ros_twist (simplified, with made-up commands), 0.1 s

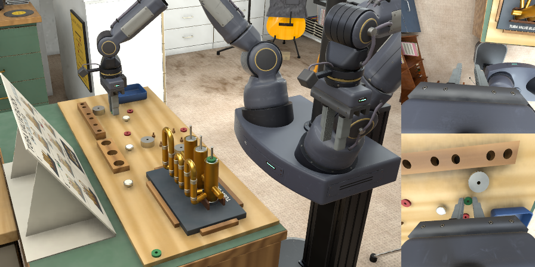R 481 -408 886, 0 0 -100, 0 -100 0, 20. L 266 375 1124, 0 0 -100, 0 -100 0, 30. Base. Camera 856 996 1583, -39 -79 -48, -90 44 1

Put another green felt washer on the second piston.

right_twist: {linear: {x: -0.007, y: 0.049, z: 0.081}, angular: {x: 0.00, y: 0.00, z: 0.00}}
right_gripper: {position: 0.016}
left_twist: {linear: {x: 0.000, y: 0.000, z: 0.000}, angular: {x: 0.00, y: 0.00, z: 0.00}}
left_gripper: {position: 0.030}
cmd_vel: {linear: {x: 0.000, y: 0.000}, angular: {z: 0.00}}
